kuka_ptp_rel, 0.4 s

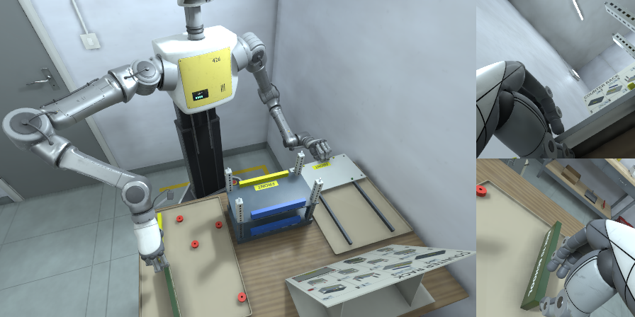R joints 51 84 -83 121 29 -52 92, 585 -410 108, 0 0 -100, 97 -24 0, 35, tips 14 25 134, 25 76 135, 7 76 136, -11 44 72. L joints -19 30 -14 99 25 39 -1, 503 376 46, 95 -19 -26, -26 5 -96, 10, tips 12 -14 135, 21 -39 116, 5 -41 113, -11 -41 115. Torso joints 816. Base. Camera 1000 -354 871, -62 34 -71, 50 87 -2

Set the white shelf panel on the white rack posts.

R: GRIP(35.2)
L: GRIP(0.0)
L: SET_thumb({thumb_x 3.5, thumb_y -20.7, thumb_z -4.2})
L: SET_index({index_x -1.2, index_y 2.4, index_z -1.2})
